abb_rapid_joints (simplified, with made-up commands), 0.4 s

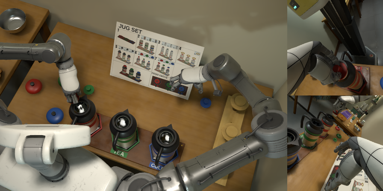R joints 89 63 -114 88 -27 48 83, 585 -194 308, 0 1 -100, -19 98 1, 96, tips 9 -5 134, 26 107 136, 7 107 136, -11 44 72. L joints 42 70 -44 136 113 -81 -68, 374 222 295, 0 1 -100, 73 68 1, 16, tips 16 -34 134, 26 -67 135, 6 -66 134, -11 -47 60. Torso joints 857. Base. Camera -18 -285 1528, 38 18 -91, 42 -91 0
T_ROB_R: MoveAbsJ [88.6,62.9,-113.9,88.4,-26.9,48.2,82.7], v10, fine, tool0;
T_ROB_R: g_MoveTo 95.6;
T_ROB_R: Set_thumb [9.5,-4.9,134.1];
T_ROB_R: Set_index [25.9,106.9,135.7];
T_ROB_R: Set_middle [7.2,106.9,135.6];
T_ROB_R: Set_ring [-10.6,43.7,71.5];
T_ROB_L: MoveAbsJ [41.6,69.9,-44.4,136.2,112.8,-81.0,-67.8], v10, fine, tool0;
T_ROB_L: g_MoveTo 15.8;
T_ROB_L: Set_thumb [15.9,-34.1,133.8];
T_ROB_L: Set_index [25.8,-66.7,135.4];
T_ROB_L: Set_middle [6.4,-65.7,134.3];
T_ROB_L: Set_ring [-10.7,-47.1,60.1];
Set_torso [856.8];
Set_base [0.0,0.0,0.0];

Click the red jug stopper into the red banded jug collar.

T_ROB_R: MoveAbsJ [88.7,62.9,-114.1,86.9,-26.7,48.8,82.9], v30, fine, tool0;
T_ROB_R: g_MoveTo 95.9;
T_ROB_R: Set_thumb [9.3,-4.9,134.0];
T_ROB_R: Set_index [26.1,106.3,135.7];
T_ROB_R: Set_middle [7.1,107.3,135.6];
T_ROB_R: Set_ring [-10.6,43.7,70.8];
T_ROB_L: MoveAbsJ [43.0,64.3,-47.2,138.0,109.1,-81.1,-63.9], v100, fine, tool0;
T_ROB_L: g_MoveTo 1.1;
T_ROB_L: Set_thumb [14.9,-43.1,130.9];
T_ROB_L: Set_index [24.9,-60.7,133.4];
T_ROB_L: Set_middle [6.5,-63.7,133.4];
T_ROB_L: Set_ring [-10.7,-47.2,60.2];
Set_base [0.0,0.1,0.0];
